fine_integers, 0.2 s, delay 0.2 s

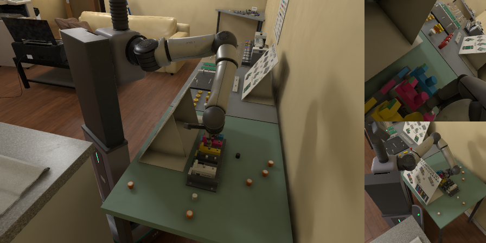R 123 -449 921, 1 2 -100, 86 51 1, 6, tips 13 25 104, 13 50 105, 5 38 53, -8 36 47. Base. Camera -425 -857 1465, 58 60 -56, 73 -69 2
12333,-44924,92107,-15556,-27236,-303,612,1302,2518,10420,1328,4961,10518,542,3820,5278,-819,3569,4654,0,0,0

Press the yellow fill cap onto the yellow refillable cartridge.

12326,-45205,91345,-15548,-27226,128,0,1478,4235,9835,1618,3329,9828,539,3820,5265,-814,3494,4713,5,-7,2
